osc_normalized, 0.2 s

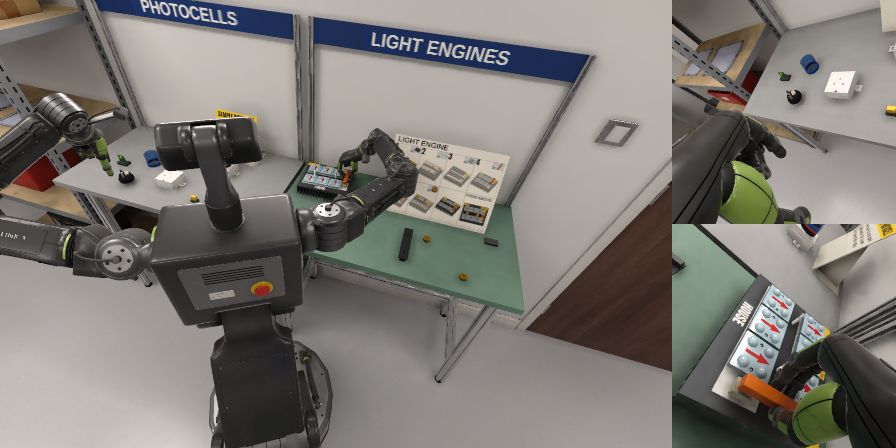R 559 -424 74, 5 -3 -100, 53 85 0, 8, tips 14 37 124, 24 59 124, 6 60 124, -10 43 56, -22 42 51. L 380 331 333, -1 0 -100, -95 -32 1, 36, tips 15 -12 124, 15 -82 125, 6 -43 74, -10 -40 66, -22 -39 59. Base. Camera -484 -85 870, 68 -20 -70, -23 -97 5

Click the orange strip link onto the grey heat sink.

[-0.003, -0.002, -0.007, -0.011, -0.013, -0.001, 1.00, 0.000, 0.000, 0.000, 0.000, 0.000, 0.000, 0.000, 0.000, 0.000, 0.000, 0.000, 0.000, 0.000, 0.000, 0.000, 0.000, 0.000, 0.000, 0.000, 0.000, 0.000, 0.25, 0.000, 0.000, 0.000, 0.000, 0.000, 0.000, 0.000, 0.000, 0.000, 0.000, 0.000, 0.000, 0.000, 0.000, 0.000, 0.000, 0.000, 0.000]
